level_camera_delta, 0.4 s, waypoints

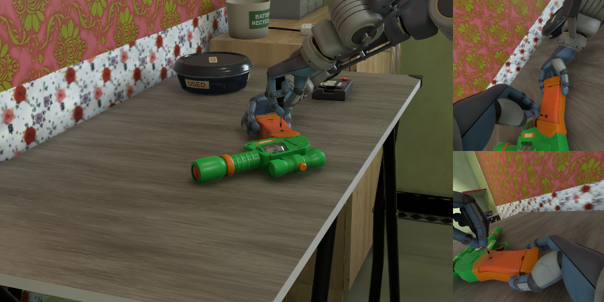R 72 424 1355, 9 45 -89, -100 0 -10, 43, tips 13 10 105, 20 65 106, 5 65 106, -9 36 47. L 93 367 1284, -12 99 8, 86 15 -49, 0, tips 13 -38 103, 20 -45 105, 5 -42 104, -8 -36 48. Camera 446, -1 33 95, 100 2 0

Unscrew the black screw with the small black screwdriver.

R500500500500500500485t501516498i500491499m500491498r500499500 L499500501501567500500t501495498i499505498m500502499r500500499
